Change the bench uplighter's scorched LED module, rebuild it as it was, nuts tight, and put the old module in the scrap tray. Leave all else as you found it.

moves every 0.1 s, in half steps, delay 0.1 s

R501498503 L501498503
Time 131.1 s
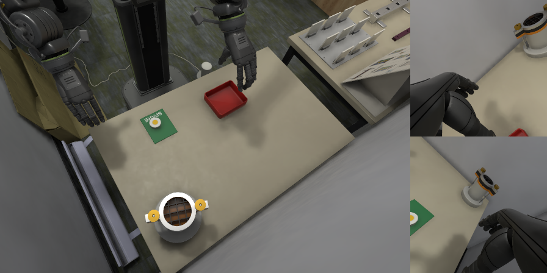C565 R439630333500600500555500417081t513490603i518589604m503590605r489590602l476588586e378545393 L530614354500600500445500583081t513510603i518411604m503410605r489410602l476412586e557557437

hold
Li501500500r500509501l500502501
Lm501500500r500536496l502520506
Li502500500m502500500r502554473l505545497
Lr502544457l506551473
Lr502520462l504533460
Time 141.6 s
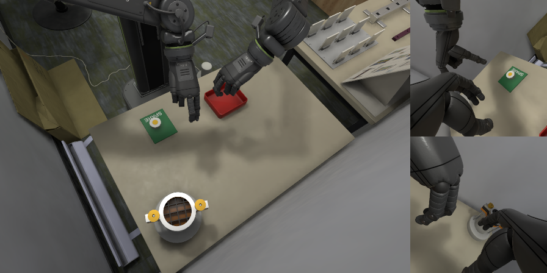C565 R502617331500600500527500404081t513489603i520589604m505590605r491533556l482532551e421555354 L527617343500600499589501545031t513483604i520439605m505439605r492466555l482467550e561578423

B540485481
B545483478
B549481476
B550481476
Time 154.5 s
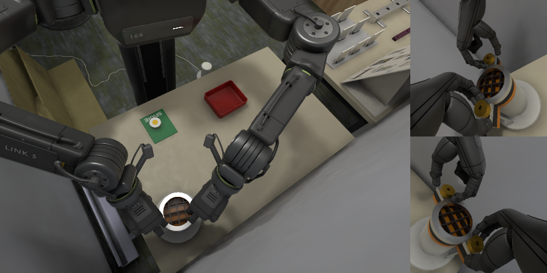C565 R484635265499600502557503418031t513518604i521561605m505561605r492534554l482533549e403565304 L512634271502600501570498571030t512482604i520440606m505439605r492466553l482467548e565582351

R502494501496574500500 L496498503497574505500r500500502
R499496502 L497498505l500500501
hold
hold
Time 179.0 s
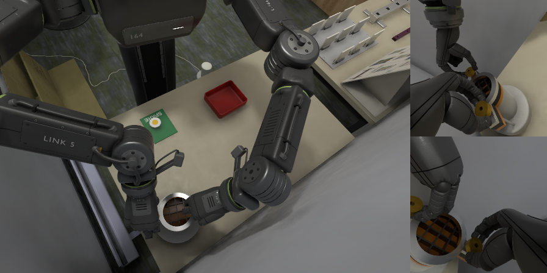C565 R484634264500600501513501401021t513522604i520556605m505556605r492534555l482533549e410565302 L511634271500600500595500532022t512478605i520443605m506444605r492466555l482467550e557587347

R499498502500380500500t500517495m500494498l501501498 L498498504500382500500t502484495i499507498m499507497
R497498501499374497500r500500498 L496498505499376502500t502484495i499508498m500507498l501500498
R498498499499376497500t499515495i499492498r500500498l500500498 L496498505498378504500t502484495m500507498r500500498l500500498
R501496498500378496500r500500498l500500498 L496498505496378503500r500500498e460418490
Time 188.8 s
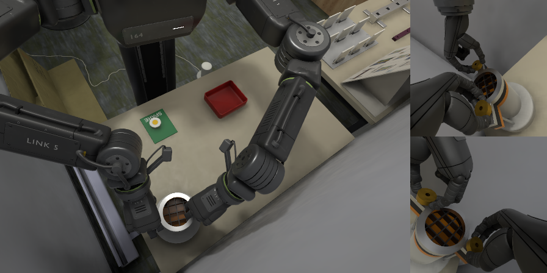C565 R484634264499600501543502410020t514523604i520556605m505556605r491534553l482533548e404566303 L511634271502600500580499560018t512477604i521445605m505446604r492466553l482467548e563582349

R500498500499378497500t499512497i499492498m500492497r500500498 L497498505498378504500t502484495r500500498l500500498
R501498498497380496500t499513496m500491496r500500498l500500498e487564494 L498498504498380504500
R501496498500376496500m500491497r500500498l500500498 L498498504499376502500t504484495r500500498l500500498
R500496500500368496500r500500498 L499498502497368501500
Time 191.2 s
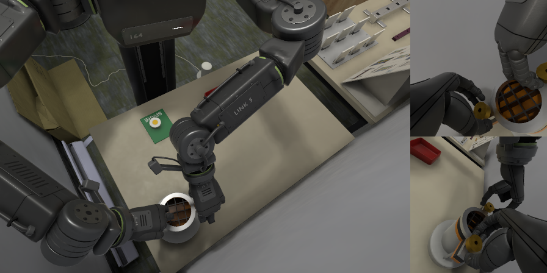C565 R484634263497600500599503514029t514519604i520561606m505560605r492536547l482535543e404578302 L511634271500600500466500594031t512483604i520439606m505440605r492465548l482466544e554568346

R502496510500626496500t499499500m501501500r500499503l500500503e487436514 L503496504496630503500
R503498508500624496500r500498506l500499502e503472504 L504498502496626503500r500500503l500500503
R502496505497628496500r500500504l501498504 L504496500496626503500i500501499
R502494501495634496500r500500502l500499503 L503496499498632504500r500500502
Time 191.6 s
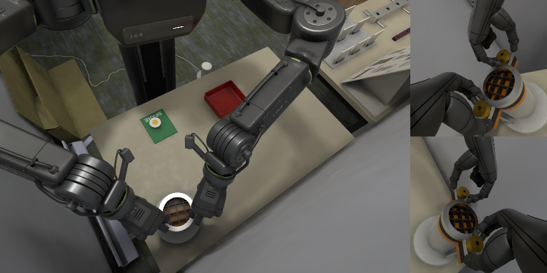C565 R484634265497600502582503443031t513518604i520562606m505561605r492535550l481535545e399568305 L511634272501600501540498591031t512483604i520438606m505439605r492466553l482467547e565574351

R503492499495640497500r500500502e574490480 L503498499498638504500l501500501
R503494499495616497500l500500501e576486480 L501498503497616505500e432548461
R503496499496574500500l501500501 L497498505497574505500
Rr500500502l501499502
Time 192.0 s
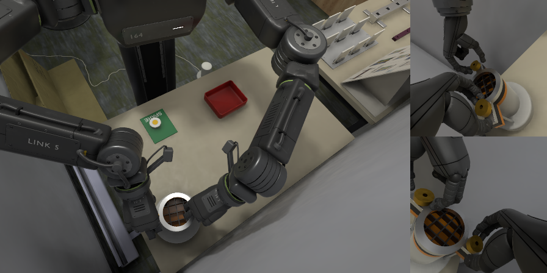C565 R484634265500600501523501403031t513518604i520562606m506561605r492534554l481534548e407567302 L512634271501600501591498541031t512483604i520439605m505439605r492466555l482467549e559586347

Rl500500501 L497498505499512502500
R498498504l500500501
hold
R501498503500500500500
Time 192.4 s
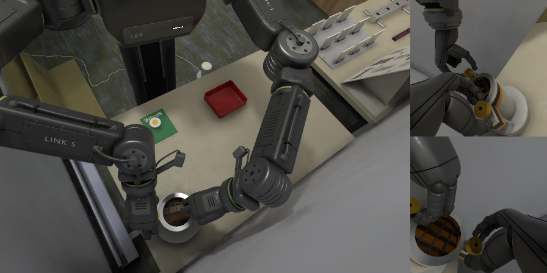C565 R484634264500600500508500400031t513518604i520562606m506561605r492534555l482533550e410566302 L511634271499600500596501527031t512483604i520439605m505439605r492466555l482467550e556587346

Rt499503500i500496500m500497500 Lt500497500i500502500m500503500
Rt499505500i500494500m500495500 Lt500495500i500504500m500505500
Rt500505500i500494500m500495500
R499498502500498500500t500501500i500499500m500499500 Lt500496500i500504500m500504500
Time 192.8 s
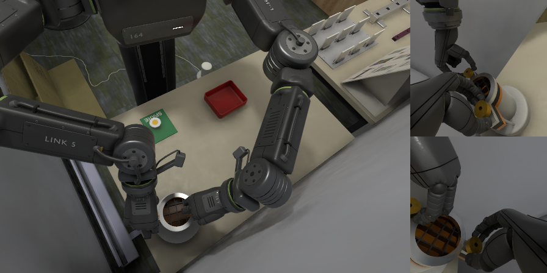C565 R484633264500600500508500400024t512521604i520557606m506558605r492534556l482533550e410566302 L511634271499600500596501527025t512480604i520442605m505442605r492466555l482467550e556587346

R499500502500496500500t501506499i499497499m500498499r500500499l500500499 L501498503500496500500t501500500i500499500m501500500
R499500502500488500500t501513497i499493498m499495498r500500497l500500498 L501498503500488500500t501493499i500502500m500503499r500500499
R501498503500472500500t502518494i499491497m499492497 L501498503500472500500t501487496i499505498m500506497r500500498l500500498
R501498503500436500500l501500498 L499498502499436497500t501483495i499507498m500509497
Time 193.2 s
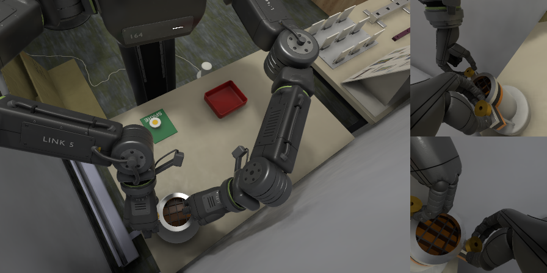C565 R484634264500600500512500401020t513523604i520556605m505555605r492534554l482533549e410566302 L511634271499600500595501531022t513478604i520443605m505444605r492466555l482467549e556586346

R501498503500400500500t501517495i499490498m500493498r500500498l501501498e442508515 L498498504499400497500t501487496i499505498m500507497r500500497e554446530
R499498502500380500500r500500498 L498498504498380499500t501489497i499505499m500507498l501500498
R499498502501374498500t501516495i499489497r500500498l500500498 L498498504498376504500t500486496i499506499m499507498r500500498e509398513
R500498500499376497500m500492497r500500498l500500498 L498498504497376505500t501484495m499508497r500500498l500500498e484412501
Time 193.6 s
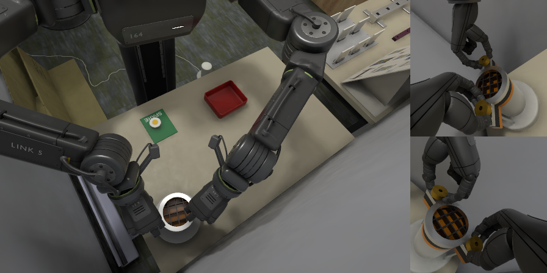C565 R484634264498600501561502421019t512525604i520557606m505555605r492534551l483534547e402568304 L511634271502600500566498575020t513477604i520445604m506445605r492466552l483467547e564579350

R501498498499378497500 L498498504498376504500t501483495i499506499r500500498l500500498e469442492
R503498499499374497500r500500498l500500498 L499498502497372501500r500500498
R502498501500368496500 L500498500497366501500m500509497r500500498l500499498
R503498504503360495500 L501498498496360500500e411492460
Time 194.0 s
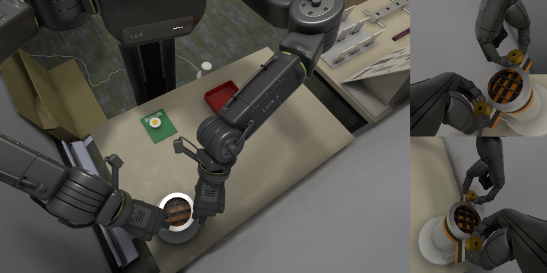C565 R484634264497600500598503480019t513525604i521556605m505555605r492534549l482534544e399573304 L511634271500600501501499600019t512476604i520444605m505444605r492467550l482467545e560567350

R503498504503356495500r499501499l500501499 L501498498498356499500
R504498506503380495500 L500498500498380499500r500499499l500499499
R504498506504422497500 L501498503499424497500
hold
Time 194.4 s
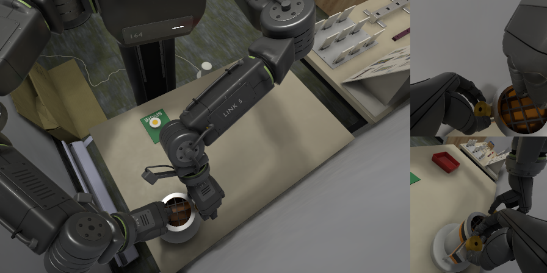C565 R484634264500600499586501551019t513525604i521556605m505555605r491535548l482535543e410582300 L511633271500600500434500575019t511478604i519446605m505446605r492466548l482466543e546567344

R502496505i498489497r500501499 L500498504500486500500t504482494m500507497r499499499
hold
hold
hold
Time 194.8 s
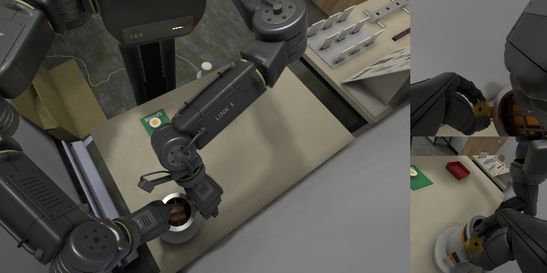C565 R484634264500600500581500559019t512524604i520556605m505554605r491536547l482535543e415583299 L511633271500600499427501568019t511477604i519446605m505445605r491465547l482465543e543568342

Rt501512496i499492498m500495498 Lt503487497i500504499m499506498r500499500e501512498
R500498504498502499500t500504499i500497499m500498499 L501498503502500501500t501496499i500501499m500502499
R500498504498506499500t500499500i500501500m500501500e500494500 L501498503502506501500t500501500i500499500m500499500r500501500e511518501
R501498503500518500500t500499500i500502500 L501498503502516501500t500501500r500501500e519518502
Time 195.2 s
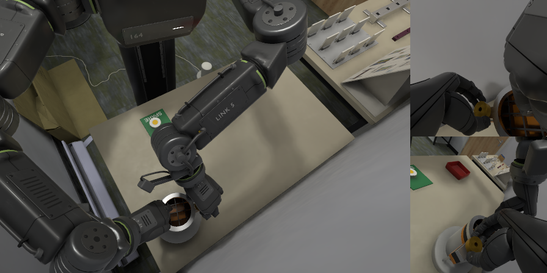C565 R484634264500600500581500559020t512523604i520556605m505555605r491536547l482535543e415583299 L511633271500600499427501568021t511478604i520446605m505445605r491464547l482465543e543568342

R499498502500554500500t500499500i500502500m500502500 L501500503502554501500t500501500i500498500m500498500
R499498502499596502500t500498500i500502500m500503500 L503500504500596500500t500502500i500497500m500498500
R498498504499626502500t500497500i500504500m500504500e413462525 L502500505500626500500t500503500i500496500m500496500e595506538
R500498504498638499500m500504500 L503498508499638502500
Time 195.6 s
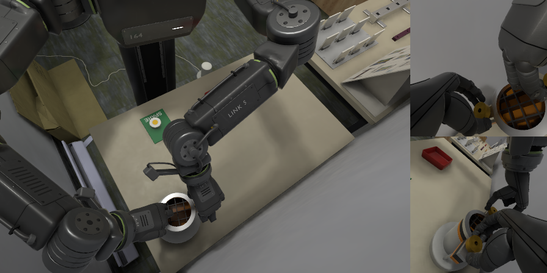C565 R484634263498600500596502528026t512521604i521559606m505558605r491536547l482535543e408581300 L511634271500600500454500589026t511481604i520443605m505442605r491465547l482465543e550570344

R501496507500636496500i499502500m500502500 L501498507499636502500r500500501l500500501
R501496507498628495500t500499500r500499502l500499502 L503496504496630503500t501501500i500499500m500499500l501502502
R503496508500624496500t500499500i499500500r500499503l500499503 L504496502496628503500t501500500i500499500r500501505l500502504
R504496506498626495500i500499500l500499502 L504496500496628503500t501500500r500501503l500501503
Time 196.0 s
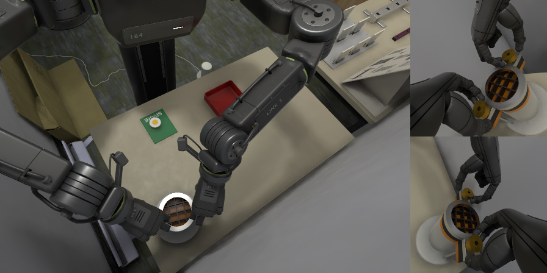C565 R484634264497600501588503453030t512519604i520562606m505561605r491535548l482534544e399571304 L511634272501600501528498596030t511483604i520440605m505439605r492466548l482466544e563573350

R503496504497632496500r500499505l501499504 L504496500498632504500t501500500i500499500r500500502
R504494500495640497500t501499500 L502498501498638504500r500499503l501500501e446570465
R503494499495624497500r500500504l501500503 L499498502497622505500l501500501
R502494501495582497500r500500502 L496498503497582507500l500500501
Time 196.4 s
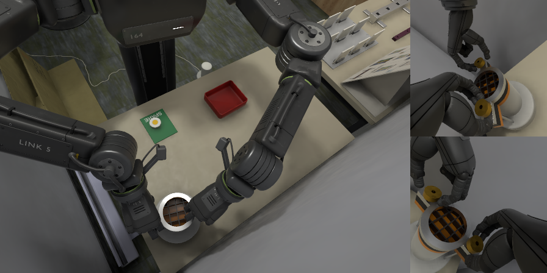C565 R484634264499600502534502406031t512518604i520561606m505561605r492534554l482533548e404566303 L512634271502600501586498551031t512483604i520439605m505439605r492466553l482467547e563584349

Rl500500501 L497496505497542505500r500500502l500500501
Rr500500501 Ll500500501
Ll500500501
Ll500500501
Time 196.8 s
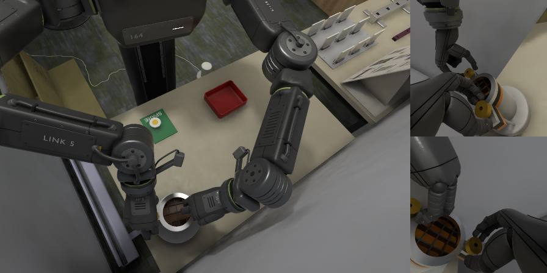C565 R484633264501600500508500400031t513518604i520561606m505561605r492534555l482533550e410565302 L511633271499600500596501527031t512483604i520439605m505439605r492466555l482467548e556587346

L501500503l500500501
Rt500502500i500497500m500499500 Lt500498500i500501500m500502500l501500501
Rt500504500i500494500m500496500 Lt500495500i500504500m500505500
Rt500504500
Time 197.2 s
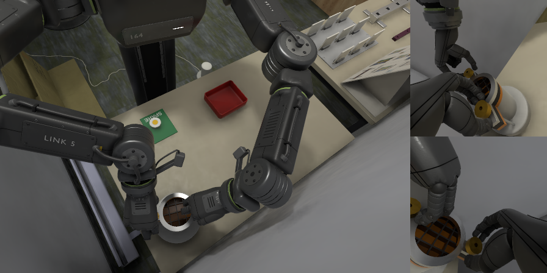C565 R484633264500600500508500400029t513518604i520559606m505560605r492534555l482533550e410566302 L511634271499600500596501527029t512482604i520440605m505440605r492466555l482467549e556588346

Rt500504500i500496499m500496500 L500498504500498500500t500496500m500505500
R499498502502498501500t500503500i500499499m500496500 L501498503500496500500t500497500i500503500m500501500
R499498502502490501500i500496499m500499500 L500498504500490500500i500500501m500502499e504492500
R501498503500478500500t500509498i499493499m500497499r500500498l500500499 L500498504500478500500t501492498i500502499m500504498r500500499l500500499
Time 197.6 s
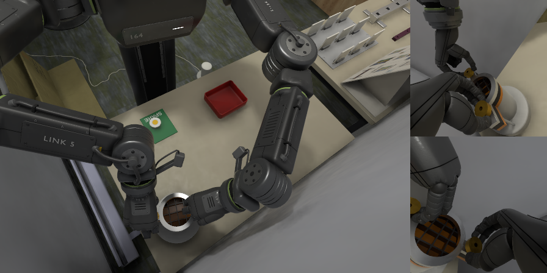C565 R484633264500600501509501400022t513522604i520557605m505556605r492534555l482533550e410566302 L511634271499600500596501528022t512478604i520443605m505444606r492466555l482467550e556588346

R501498503500444500500t501511497i499492498m500496498l501500498e465500508 L501498503499444497500t501488497i499504499m500506498r500500497l500500498
R501500503500406500500r500500497 L500498504499406497500
R498500504500382500500t501512497i499491498m500495499l501500498 L498498504498382499500t502488497i499505499m500506498l501500498
R498498504498374499500t501513496m500494498r500500498l500500498 L497498505498376504500t502487496i499507498m500507498r500500498l501500498e520408518
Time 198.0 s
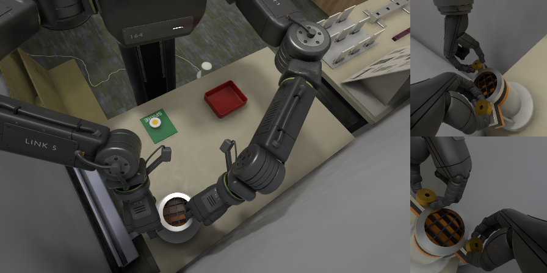C565 R484634264499600502543502410020t513523604i520555605m505555604r492534553l483533548e405566303 L512634271502600500580498560019t512476604i520443605m505445605r492466553l482467548e562583349

R499498502499376497500t501514496i498490498m500493498r500500498l500500498 L496498505497376505500t502486496i499508498r500500498
R501498498499380497500t501514496i498488497m500491497r500500498l500500498 L497498505498380504500t503483495m499507498r500500498l500500498
R501498498499380497500r500500498e500568491 L496498503499378502500r500500498l500500498
R500498500500372496500t501515495r500500498l500501498 L497498501497372501500t505484495m499508497r500500498
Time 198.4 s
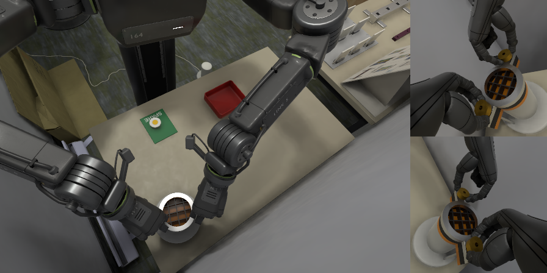C565 R484634264498600501591503459019t513524604i521555606m505555605r492534551l482533545e399569304 L511634271501600501523499597018t511475604i520444605m505445605r492466551l483467545e563568351

R500498500502364496500m500494498r500500498 L498498499498364499500i499508498r500500498l500499498
R501500503503358495500e587554470 L498498499496358498500
R501498503503370495500t499513496i497489497r500501499l500501499 L498498499498368499500e404526459
R503498504503410495500r500501499 L497498501499408497500r500499499l500499499
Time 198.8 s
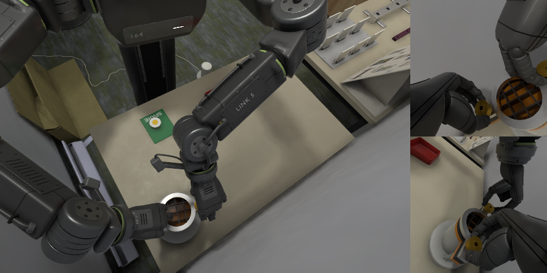C565 R484633264498600499595502533019t514524604i521555606m504555605r492534549l482534544e405580301 L511633271499600500450500587018t512476604i519445605m504447605r492466548l482466543e551564346

R503498504504452497500t499512497m501494498 L497498501
Ri498489497r500501499
Rt498512497i498490497m501495498
Lt505483494r499499499
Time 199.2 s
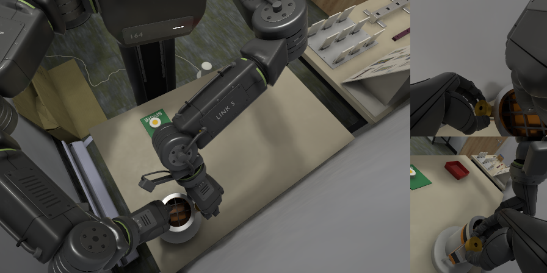C565 R485633264500600500581500559019t514523604i520555606m505555605r492535548l482535543e414583299 L511633271500600499427501568018t511476604i519445605m504447605r492465548l482465543e542567342

Rt498511497i499492498m500496499 Lt504484495i499506498m500506497
Rt499505499i500496499m500498499 Lt502493498i500503499m500503499r500499500e501512498
Rt501500500i500501500m499500500 Lt500501500i501500500m500501500r501501501
R499500502499504502500t501499500m500501500 L499498502500504500500t500501500i500499500m500499500e509516500
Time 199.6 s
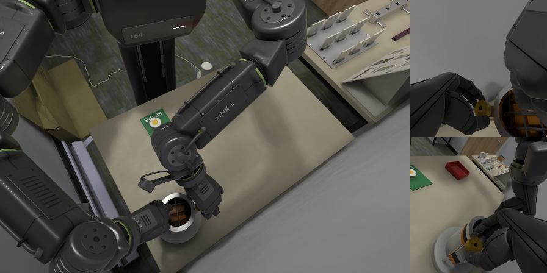C565 R485633264500600500581500559020t514523604i521555606m505555605r492535547l482535543e415583299 L511633271501600499427501568019t511477604i519444605m504446605r492464547l482465543e542567342

R499500502500510500500t500498500i499502500m500502500 L499500502500510500500t501501500i500498500m500498500e515520501
R499500502499542502500t500498500i499502500m501502500 L498500504502540501500t501502500i499497500m500498500e540514510
R499500502499582502500t500496500i499503500m500504500 L500500504502580501500t501503500i500496500m500496500
R498498504497616501500t499497500i500505499m500504500r500500503l500500501e414464523 L502500505502614501500t501504500i500498500e588502533
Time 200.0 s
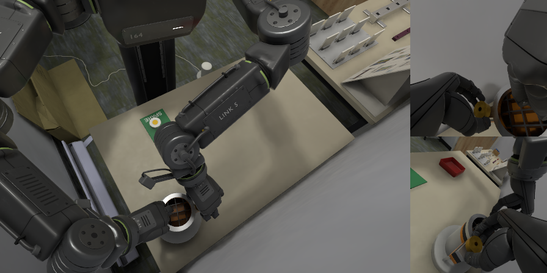C565 R484634263499600500588501548025t514521605i520559606m505558605r492535547l482535543e413582299 L511634271501600500436501577024t511479604i519442605m504443605r492465548l482465543e545569343

R499496506498634499500i500503499r500499503l500498504 L501498507499630502500t500502500m500497499
R501494507499636497500t499499500i500501499r500499506l500499504 L503496508499632502500t501501500m500498500r499500503l500501503
R503494508498628495500t499499500i500499500l500499502e476426518 L504496506498626504500i500499500m501498500r499501503
R503496508498622495500r500499504l500500501e498442510 L504496502498622504500l500501505
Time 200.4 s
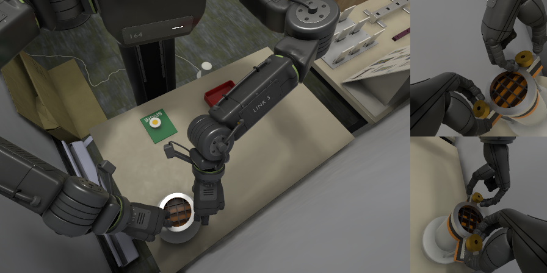C565 R484634263497600500597503476031t514518605i520562605m505561605r492534552l482533547e400575303 L511634272501600501502499600029t511482604i520440605m504440605r492466549l482466544e559570348

R501498507500624496500r500500502l500500501 L503496499496624503500r500500504
R503496504498632495500r500500502 L503496499496628503500l501501503
R502494501497638496500l501499503 L503496499498632504500
R503492499495628497500 L501498503497624505500r500500502l500500501
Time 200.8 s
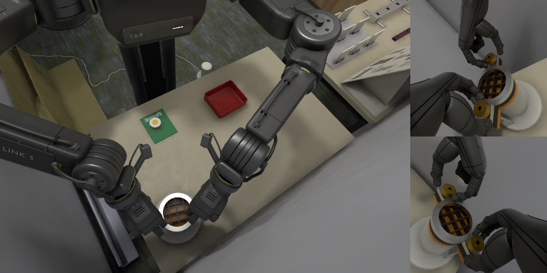C565 R484634265498600502558503418031t513518605i520561605m505561605r492534555l482533548e401567304 L511633271502600501567498575030t512482604i520439605m505439605r492466554l482467548e565578351

R503494499495590497500 L500498504497588505500l500500501
R502496501496548500500 L497500505497548505500l500500501
hold
hold
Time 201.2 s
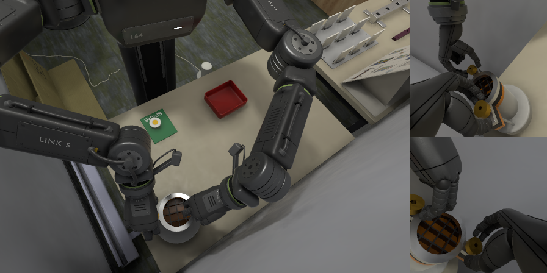C565 R484633264500600500513500401031t513518605i520561605m505561605r492534556l482532550e409566302 L512634271499600500593501536030t512482604i520439605m505439605r492466555l482467550e559587347

hold
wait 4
L503498504
hold
hold
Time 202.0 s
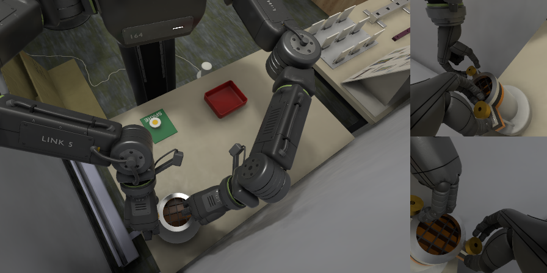C565 R484633264500600500512500401031t513518605i520561605m505561605r492534556l482532550e410566302 L511634271499600500594501535030t512482604i520439605m505439605r492466555l482467550e558588347

L501498503
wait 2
Rt500504500i500496500m500496500 Lt501497500i500503500m500503500
Rt500505500i500495500m500495500 Lt501496500i500504500m500505500
Ri500495500m500495500 L499498502500498500500
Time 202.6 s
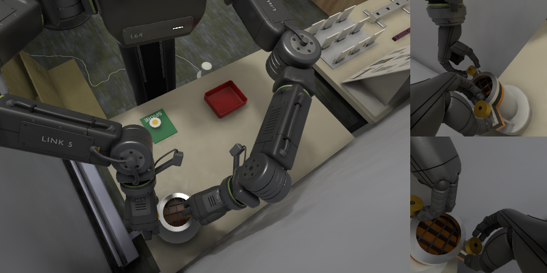C565 R484633264500600500512500401028t513519605i520559605m505559605r492534556l482532550e410566302 L512633271499600500594501535028t512481604i520441605m505440605r492466555l482467550e558588347

R499498502500496500500t500501500i500499500m501500500 L499498502500496500500t500497500i500504500m500505500
R499498502500490500500t500505499i500498499m500499499r500500499l500501499 L499498502500490500500t500497500m501500500
R499498502500476500500t501512497i499495498m500496498r500500497l500500498e487498505 L500498504498476499500t500501500i500499500m500501500e515486510
R501498503500442500500t501518494i499492497m499493497 L501498503499442497500t501494499i500502500m500503499r500500499l500500499
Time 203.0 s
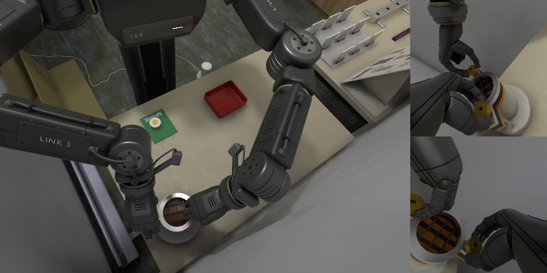C565 R484633264500600500516500401023t513521605i520556605m505557605r492534555l482533549e409566302 L511633271499600500592501539022t513478604i520444605m506443605r492466555l482467550e559588347

R501496503500408500500t501517495i499493498l501500498 L501496503501406498500t501488497i499505499m499507498r500500497l500500498
R499496502500384500500t501517495i499492498m500494498r500500498l501500498 L498496504500384500500t501485496i499507498m499508497l501500498
R499496502501378498500t500514496m500495499r500500498 L497496505499378502500t502485495i499509497m500508497l501499498e506412510
R500494500499378497500t500515495i499490498m500494498r500500498l500500498 L497494505498378504500m500506498r500500498l501499498
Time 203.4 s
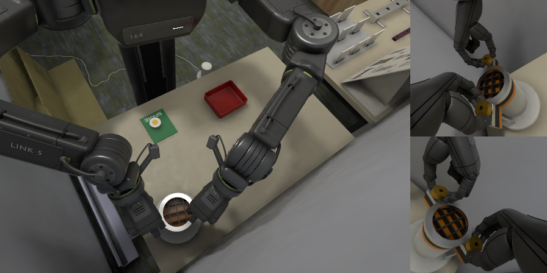C565 R484633264498600501562502421019t513524604i520556605m505555604r492534552l483533547e402567304 L512633271502600501561498579019t511476604i520444605m505446605r492466553l482467548e565580351

R502494501500378496500r500500498l500500498 L497494505496376503500t504484495i499509497m500507497r500500498
R502494501498376495500r499500498 L496494503497372501500r500500498l500500498e440452476
R502496501500370496500r499500498l500501498 L497494501496368500500m500508497r500500498l500500498
R501496503500366496500 L497494501496366498500
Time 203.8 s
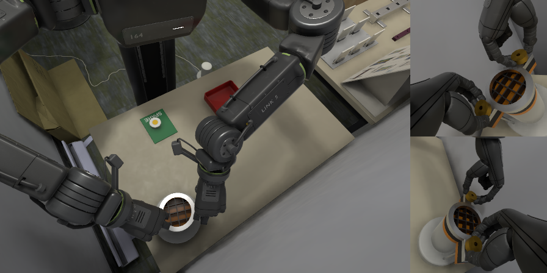C565 R484633264498600501598502479019t513524604i520556605m505554604r492534550l483533545e398573304 L512633271500600501496499600018t511476604i520444605m505446605r492466550l482466546e560568350

R503496504502364496500 L498494499496364498500r500500498l500500498
R502494505502398496500t501514496r500501499l500501499 L497492501498400499500
R502492505502456496500 L496490503498456499500e457500484
R501490507499496497500 L497490505501496498500e489492499
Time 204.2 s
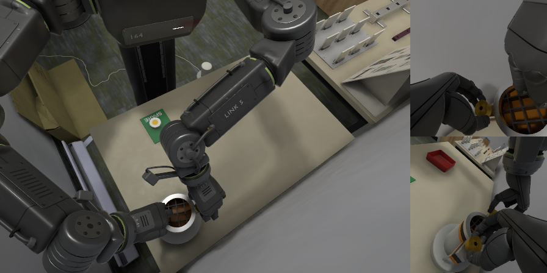C565 R484633263499600500590501544019t513525604i520556606m505554604r491534548l482534543e409582300 L512633270500600499435500576018t511476604i520445605m505446605r492466548l482466544e547567344

R501492507498510499500t500509498i498492498m501496499r500501499l500501499 Lt505484495r500499499l500499499
L497492505500506500500
Rt501510497i499493498m500497499r500501499 L498492504
Ri499494498r500501499
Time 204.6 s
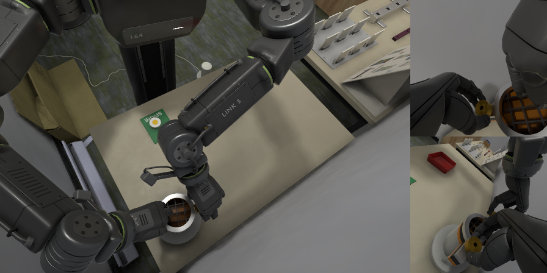C565 R484632264500600500591500542020t512523604i520555605m505554604r492535547l482535542e409582300 L511633271501600500437501577018t512476604i520444605m505446605r492465547l482466543e546566343

Li498510497r499499500l500499500
R500498504
R500502504 L500498504
R500506504 L500502504
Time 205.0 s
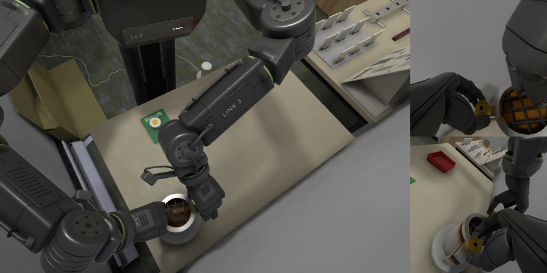C565 R484632264500600500591500542019t512523604i520556605m505554604r492536547l482535542e409582300 L511633271500600499437501578018t512476604i520444605m505446605r491465547l482465543e546566344

hold
hold
hold
hold
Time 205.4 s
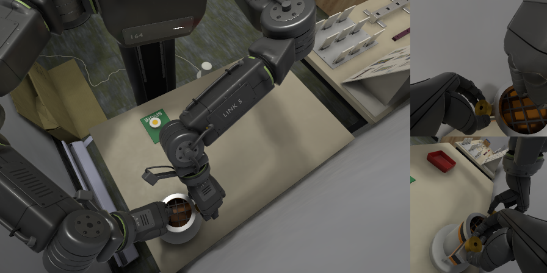C565 R485633264500600500591500542019t512523604i520556605m505554604r492536547l482535542e409582300 L512633271500600499437501578018t512476604i520444605m505446605r491465547l482465543e546567344

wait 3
R498498504
hold
hold
Rt501507499i500495499m500498499 Lt504489497i499507498m500505498
Rt500502500i500499500m500499500 Lt501497500i500502500m500502500
R498498504500506500500t500499500i500501500m500501500e503494499 L496498503502506501500t500501500i500499500m500499500e497504496
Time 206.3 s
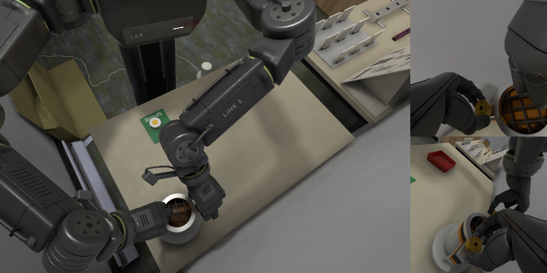C565 R484633264500600500591500542020t512523604i520556605m505555604r492536547l482535542e409582300 L512633271500600499437501578018t512476604i520444605m505446605r491465547l482465543e546567344

R498498504500516500500t500499500i500501500m500501500e493494501 L496498503502516501500t500501500i500499500m500499500
R498500504500546500500t500498500i500502500m500502500 L498500504500548500500t500502500i500498500m500498500
R499500502500578500500t500498500i500502500m500502500e454474514 L498500504500582500500t500502500i500498500m500498500
R498498504500600500500t501497500i500503500m500503500 L500500504500606500500t500503500i500497500m500497500
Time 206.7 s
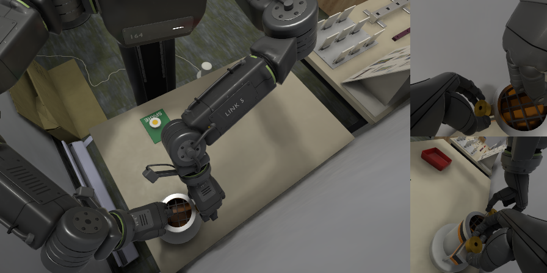C565 R484633264500600500594500533023t512522604i520558605m505556605r492536547l482535542e406581301 L511633271500600500445500583023t512478604i520442605m505443606r491464547l482465543e548566344

R500496504500610500500 L502498505500618500500i500498500m500498499e577514534
R502496505499614497500 L504498506499622502500i500501500m500499499
R502496505499610497500 L505498504499622502500i500501500
R502496505500578496500 L504498502498622504500m500501500
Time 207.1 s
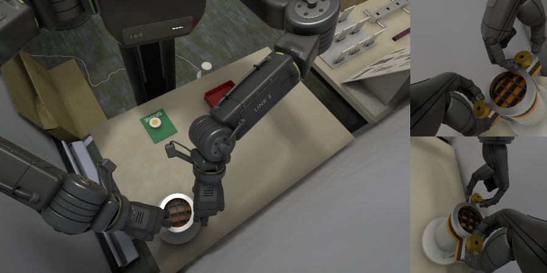C565 R484634264498600500596502474029t513519604i520561606m505559605r492536547l482535542e399573304 L511633271501600501505499600028t511480604i520439605m505440605r491464547l482465543e560568349

R503496504500544496500 L504498500496616503500
Rr500500501l500499501 L502498501496584505500
Rt500499500m500501500r500498505l500498504 Lt501501500m500499500r500500501l500500501
Rr500499504 L501498503499520502500i500499500l500502502
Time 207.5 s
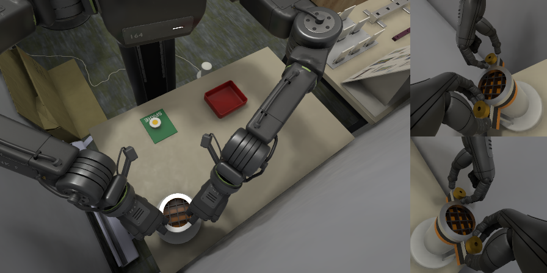C565 R484633264500600500582500443029t513519604i520561606m505559605r492536547l482535542e398568305 L511633271501600500563499577027t511480604i520440605m505440605r491464547l482465543e565578351

Rr500499506l501499505 Lt501502500r500501505l501502505
Rm501501501 L500498504500502500500r500501503l500501503
Rr500499504l501500503
Rt500504500i500494500m500496500l500500502 Lt500496500i500505500m500504500r500501504l501501503
